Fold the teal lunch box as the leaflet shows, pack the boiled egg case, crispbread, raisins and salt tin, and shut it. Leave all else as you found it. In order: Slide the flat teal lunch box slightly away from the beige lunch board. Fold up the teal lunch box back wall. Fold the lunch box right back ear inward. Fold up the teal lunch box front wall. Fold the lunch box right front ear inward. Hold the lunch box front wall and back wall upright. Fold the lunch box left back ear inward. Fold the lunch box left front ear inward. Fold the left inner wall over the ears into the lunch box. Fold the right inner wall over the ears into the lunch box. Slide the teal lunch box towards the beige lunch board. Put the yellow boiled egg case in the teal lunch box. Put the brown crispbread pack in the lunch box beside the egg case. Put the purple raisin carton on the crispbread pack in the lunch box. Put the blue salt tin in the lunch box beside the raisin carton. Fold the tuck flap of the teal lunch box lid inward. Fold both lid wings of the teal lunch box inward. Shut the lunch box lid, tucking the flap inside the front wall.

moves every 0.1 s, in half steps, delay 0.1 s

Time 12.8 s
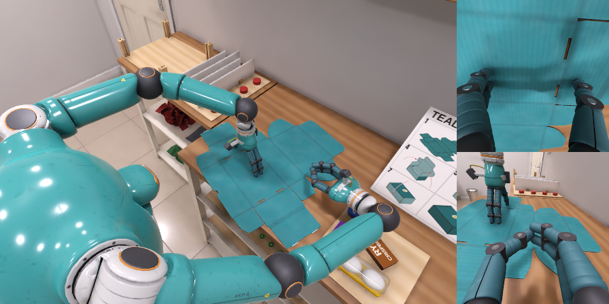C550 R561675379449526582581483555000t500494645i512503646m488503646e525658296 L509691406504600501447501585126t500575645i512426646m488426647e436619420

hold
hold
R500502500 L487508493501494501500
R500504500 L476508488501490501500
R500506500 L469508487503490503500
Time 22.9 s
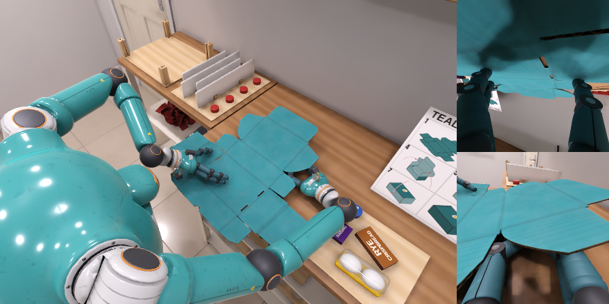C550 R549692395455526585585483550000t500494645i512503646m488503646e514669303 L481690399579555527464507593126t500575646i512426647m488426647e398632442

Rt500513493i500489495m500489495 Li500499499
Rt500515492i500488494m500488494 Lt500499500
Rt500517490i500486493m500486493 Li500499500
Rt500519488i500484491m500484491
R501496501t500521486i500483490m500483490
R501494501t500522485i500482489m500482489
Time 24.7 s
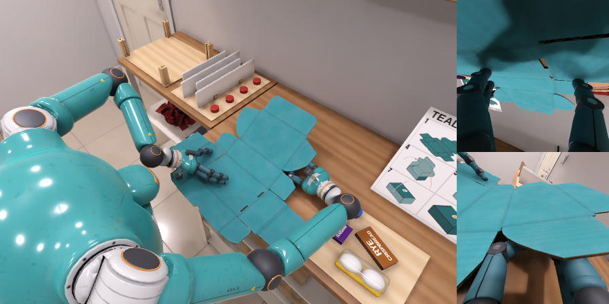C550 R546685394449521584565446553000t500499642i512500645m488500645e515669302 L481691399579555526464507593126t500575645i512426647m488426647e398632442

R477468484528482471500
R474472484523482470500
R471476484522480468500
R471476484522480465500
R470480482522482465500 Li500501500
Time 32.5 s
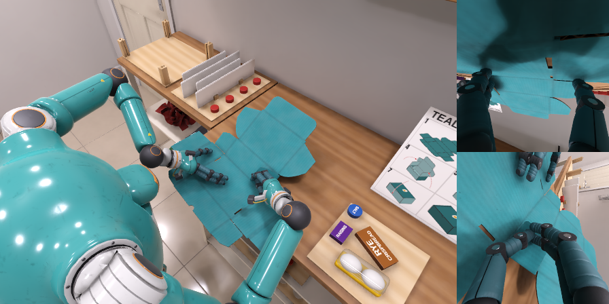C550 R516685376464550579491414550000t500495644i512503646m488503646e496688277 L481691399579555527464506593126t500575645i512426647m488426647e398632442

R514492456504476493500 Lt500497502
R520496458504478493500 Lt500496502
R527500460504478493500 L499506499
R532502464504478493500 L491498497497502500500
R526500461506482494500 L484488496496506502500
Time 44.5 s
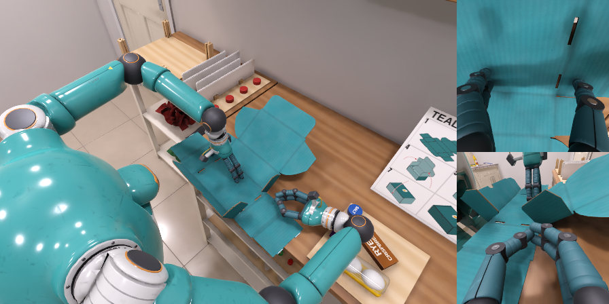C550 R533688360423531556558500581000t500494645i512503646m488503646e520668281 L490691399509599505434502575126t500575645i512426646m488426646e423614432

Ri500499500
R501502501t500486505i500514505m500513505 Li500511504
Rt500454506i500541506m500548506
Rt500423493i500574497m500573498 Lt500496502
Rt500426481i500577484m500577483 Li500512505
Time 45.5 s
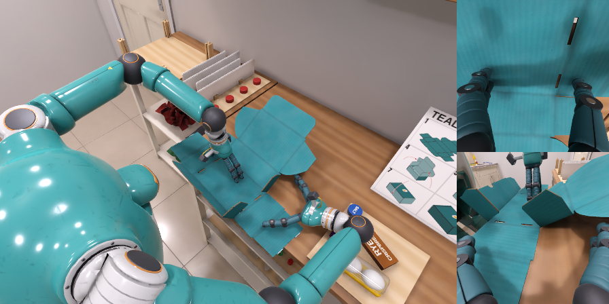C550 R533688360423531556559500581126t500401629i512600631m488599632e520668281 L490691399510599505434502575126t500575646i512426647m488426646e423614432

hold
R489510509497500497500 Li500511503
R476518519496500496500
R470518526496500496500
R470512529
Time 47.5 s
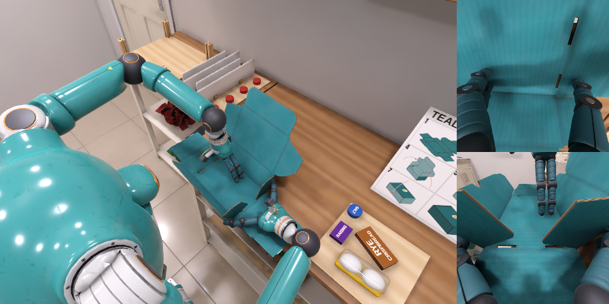C550 R508693364439531573575493566126t500398626i512605627m488602629e499684262 L490691399509599505434502575126t500575646i512426647m488426646e423614432

R499496501499500501500t500512510m500487508
R499492501497500503500t500512510
R499490501m500488507
R500488503499500501500t500497497m500490506 Lt500498501i500510504
R499486504497502503500m500487508
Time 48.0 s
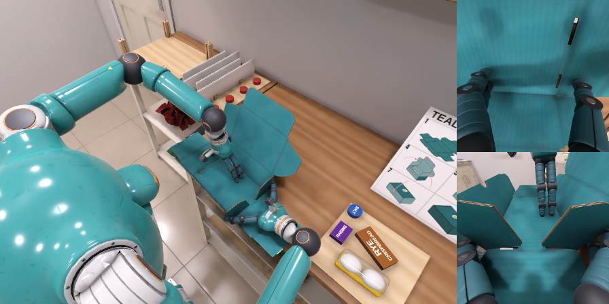C550 R508692363438531572575495566126t500407634i512604628m488589637e499684262 L490691399509599505435502576126t500575646i512427647m488426646e423614432

R499486504497502503500t500505503i500497502m500499500
R499488501497500503500t500513509i500495504 Lt500498500
R499488501t500518511i500493505m500499500
R500488503497502503500t500512507m500496502 Li500509503
R500488503t500507504i500495504m500493504
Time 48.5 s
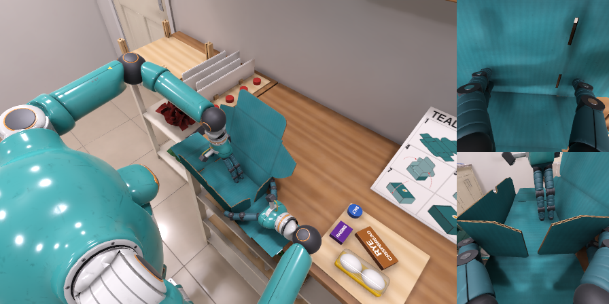C550 R508689364438531572576499565126t500415638i512598632m488587638e501683262 L490691399510599505435502576126t500575645i512427647m488426646e422614432

Ri500496503m500491505 Lt500498501
R500496503500500500500
Ri500497502
Rt500504502 Li500509502
Ri500498501
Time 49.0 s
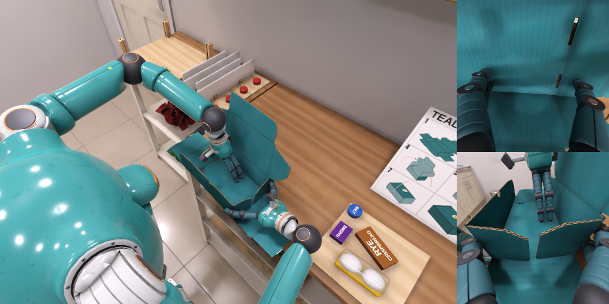C550 R508687364439531573576500565126t500417639i512593635m488582641e501683262 L490691399510599505435503576126t500576645i512427647m488426646e422614432

Lt500497501i500508502
hold
Ri500499500 Li500508503
Rm500494503 Lt500497502
Rt500506503i500497501m500492504 Lt500496502
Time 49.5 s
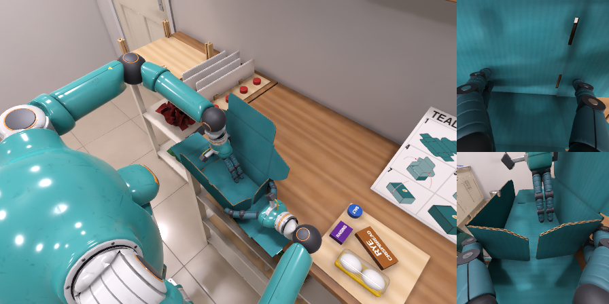C550 R508687364439531573576500565126t500417640i512591636m488582641e501683262 L490691399509599505435502576126t500575645i512426646m488426646e422614432

L497510500t500494502i500509502m500504500
Rt500506504i500498501m500492504 L497494500t500494500i500507501m500505500
L497472500t500495500m500505500
Rt500506503i500498501m500493503 L496456499t500497499i500504500m500505500
R499502499t500506503i500497501m500491504 L494452494500498500500t500497499i500503499m500505500
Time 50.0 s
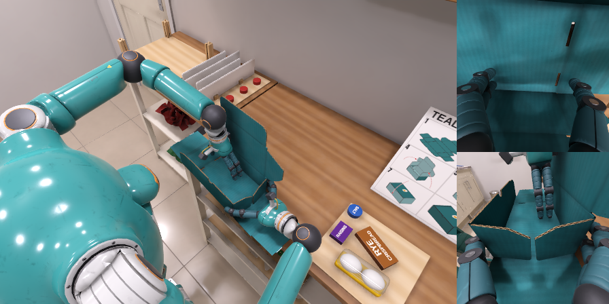C550 R508687364439531573576500565126t500419642i512588638m488580643e501683262 L489687399508599506435501576120t500569646i512433647m488431647e423612432

Rt500506503 L494454494i500503500m500504500
Ri500498501 L493456493501498501500t500497500i500504500m500504500
Rm500490505 L494454494501498501500t500497500i500504500m500504500e499466499
L494454494500498500500t500496500i500504500m500504500
L494456494500498500500t500496500i500504500m500504500
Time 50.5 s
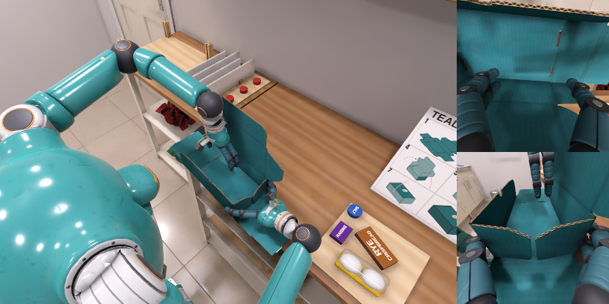C550 R508687364439531573576500565126t500420642i512585639m488581643e501683262 L488674397508599507433500575109t500565645i512439647m488439647e421604432

Rt500506503i500498501m500488505 L491458497497498500500t500497500i500504500m500504500
L479470513487500493500t500497500i500504500m500504500
L467484529476502488500t500497500i500504500m500504500
L459494538470504485500t500497500i500504500m500504500
Rm500487505 L459494538468504484500t500497500i500504500m500505500
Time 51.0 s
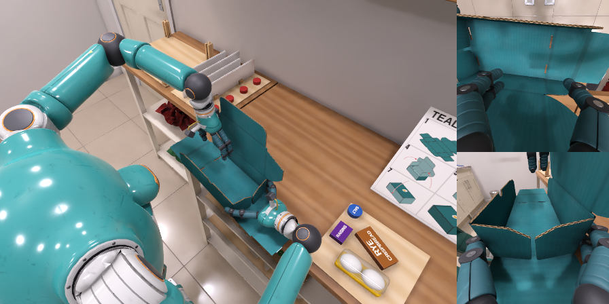C550 R508687364439531573576500565126t500420642i512583640m488580643e501683262 L482666400515599495434514574098t500559646i512444647m488444647e411601438

L461492538470504482500t500496500i500504500m500505500
L461492538471506484500t500496500i500504500m500505500
L460494536471506484500t500496500i500504500m500505500e409518518
L461494538471504484500t500496500i500504500m500505500
L472502547476500485500t500496500i500505500m500505500
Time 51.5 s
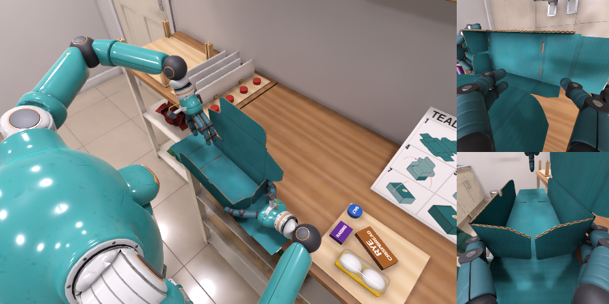C550 R508687364439531573576500565126t500419642i512583640m488580643e501683262 L471663410530590468442544569086t500554645i512450647m488451647e384607447

L486512558480498486500t500496500i500505500m500505500
L493518562483496486500t500496500i500505500m500505500
L493518565485494486500t500496500i500505500m500505500
L492518564485494486500t500496500i500505500m500505500
L493518562485494486500t500496500i500505500m500505500
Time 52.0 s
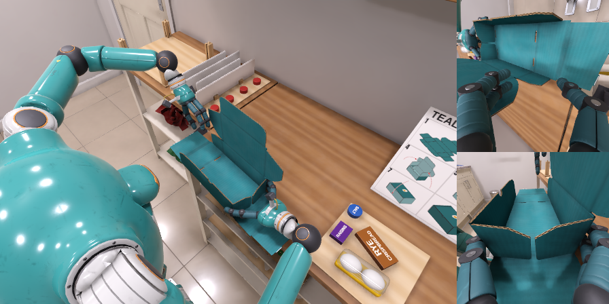C550 R508687364439531573576500565126t500419642i512583640m488580643e501683262 L468666427542578454448563558073t500548645i512457647m488458647e370615447

Rm500486505 L501522551485496486500t500496500i500505500m500505500
L512524536486496489500t500496500i500505500m500505500
L523526522488496489500t500495500i500505500m500505500e518528498
L531528513488498489500t500495500i500505500m500505500
L534528508490498490500t500495500i500505500m500505500
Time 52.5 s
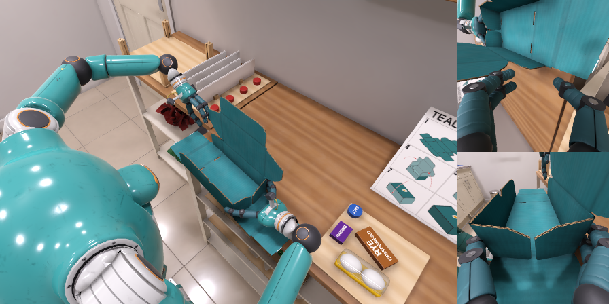C550 R508687364439531573576500565126t500419642i512583640m488579643e501683262 L471672438553566446454575547060t500542645i512464647m488465647e369624447

R500502500 L534532505490496490500t500495500i500505500m500505500
L534528508490496488500t500495500i500505500m500505500
L533526506490498488500t500495500i500505500m500505500
L525522497493498493500t500495500i500505500m500505500
L517514483497498497500t500495500i500506500m500505500
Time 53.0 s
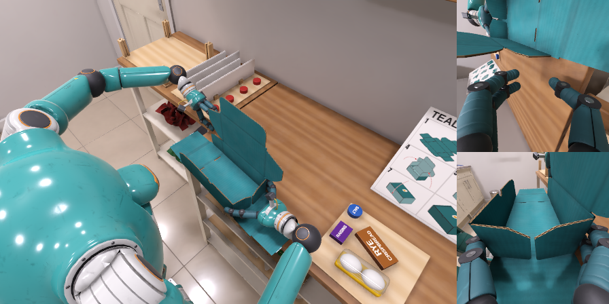C550 R508687364439531573576500565126t500419642i512583640m488579643e501683262 L480679439560554441461584538046t500534645i512471647m488473647e377635445

L511510477497500497500t500495500i500506500m500505500
L511510477497500497500t500495500i500506500m500505500
L511512477t500495500i500506500m500505500
L511512477499500499500t500495500i500506500m500505500
Rm500486506 L511512477497500497500t500495500i500506500m500505500
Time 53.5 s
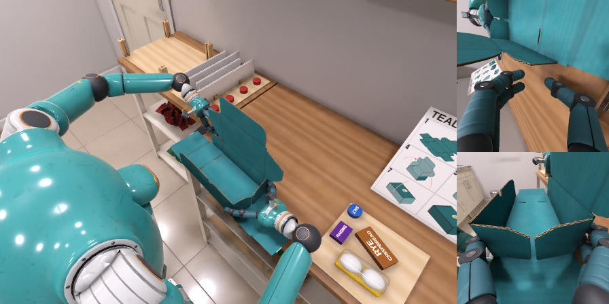C550 R508687364439531573576500565126t500419642i512583640m488579643e501683262 L483682433561552441463585536030t500527645i512480647m488480647e378639444

L511510477497500497500t500495500i500506500m500505500e503506500
L507506484t500495500i500506500m500505500
Lt500495500i500506500m500505500
Lt500495500i500506500m500505500
Lt500495500i500506500m500506500
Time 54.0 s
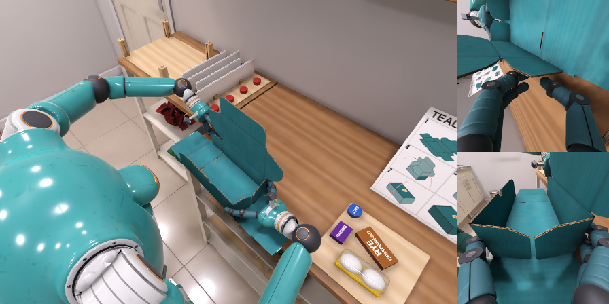C550 R508687364439531573576499565126t500419642i512583640m488579644e501683262 L485684429562550440464587535015t500519645i512488647m488487647e379640444

Lt500495500i500506500m500506500
Lt500495500i500505500m500506500
Lt500495500m500505500
Lt500495500
L490502502t500495500
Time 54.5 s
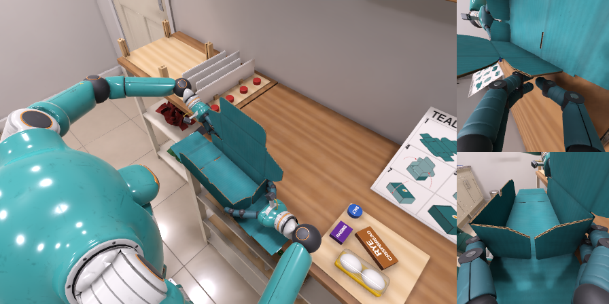C550 R508687364439531573576500565126t500419642i512583640m488579644e501683262 L485684429562550440464587535000t500512646i512495647m488495647e379640444

L479502502500502500500t500495500
L469500492500504500500t500497499i500503499m500503499
L464500477499506501500t500487493i500511494m500511494
L468504464497506503500t500480488i500517491m500517491
L476504458496504504500t500476484i500520488m500520488
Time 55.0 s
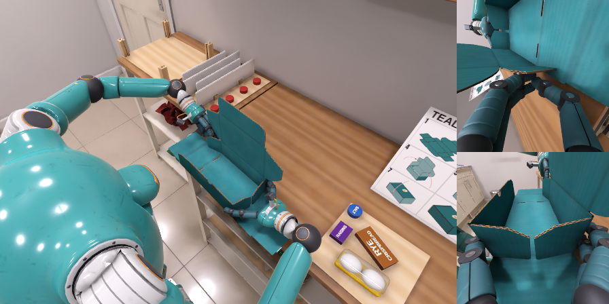C550 R508687364438531572576499565126t500418641i512583640m488578644e501683262 L478684426560550438464586535000t500505644i512498646m488498646e374640444

L489504451493502507500t500483491i500514493m500514493
L499502449492500509500t500491495i500508496m500508496e500494500
L510502449493492507500t500498499i500503499m500502499e501492501
L517502450494484506500t500503501i500498501m500498501e499492501
L523502453496480504500
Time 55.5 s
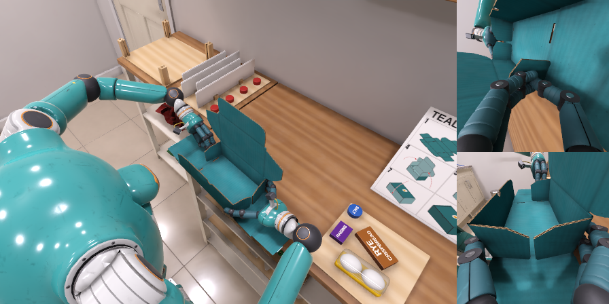C550 R508687364438531572576500565126t500418641i512583640m488578644e501683262 L477685413559550436458586529000t500505644i512500645m488499645e371639444

L530498457500478500500t500502500i500497501m500498500
L537496464507480496500i500499500
L542492473511482491500
L531492485507488493500m500498501
L513498495503496497500
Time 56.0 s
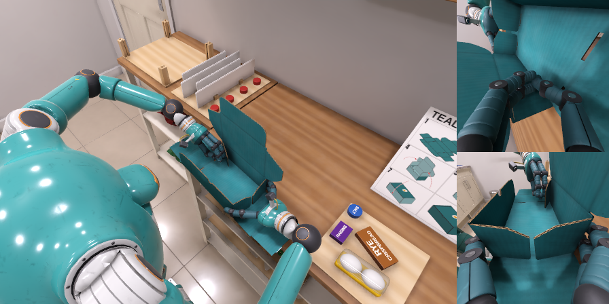C550 R508687364439531573577500564126t500418641i512583640m488578644e501683262 L486684403571550450456587524000t500507644i512497646m488498645e374635445

L501500501
hold
hold
Lt500500501i500501500
L486502509497504503500m500500501
L471506516492510506500
